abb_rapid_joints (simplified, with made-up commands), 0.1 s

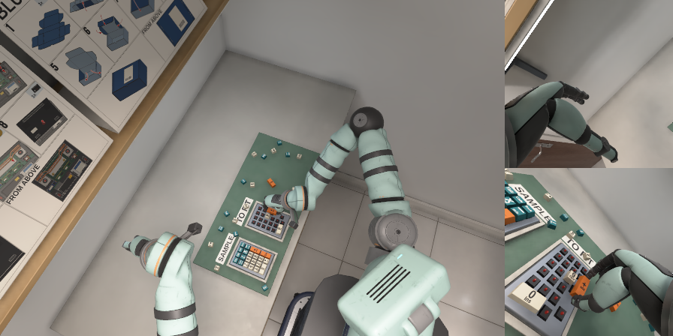R joints 99 83 -124 135 40 -60 122, 409 -277 903, 0 0 -100, 100 -3 0, 20, tips 13 17 104, 13 61 105, 6 37 58. L joints 121 45 -69 71 119 -111 89, 567 70 1302, 0 0 -100, -100 0 0, 81, tips 13 10 103, 18 -89 104, 3 -90 105. Torso joints 262. Base. Camera 262 160 2113, 20 -41 -89, -92 -40 -3
T_ROB_R: MoveAbsJ [99.1,83.1,-124.4,135.4,40.5,-59.5,121.6], v10, fine, tool0;
T_ROB_R: g_MoveTo 19.6;
T_ROB_R: Set_thumb [12.8,16.6,104.4];
T_ROB_R: Set_index [12.7,60.8,105.4];
T_ROB_R: Set_middle [5.7,36.8,58.3];
T_ROB_L: MoveAbsJ [121.1,44.6,-69.5,71.3,119.5,-111.3,89.4], v10, fine, tool0;
T_ROB_L: g_MoveTo 80.6;
T_ROB_L: Set_thumb [12.7,10.3,103.3];
T_ROB_L: Set_index [17.8,-89.0,104.3];
T_ROB_L: Set_middle [3.4,-89.5,105.2];
Set_torso [262.4];
Set_base [0.0,0.0,0.0];

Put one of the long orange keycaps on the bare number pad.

T_ROB_R: MoveAbsJ [96.9,82.6,-123.8,135.0,37.7,-59.4,123.4], v100, fine, tool0;
T_ROB_R: g_MoveTo 20.9;
T_ROB_R: Set_thumb [12.8,15.1,104.4];
T_ROB_R: Set_index [12.6,62.3,105.4];
T_ROB_R: Set_middle [5.7,36.8,58.2];
Set_base [0.2,0.1,0.0];
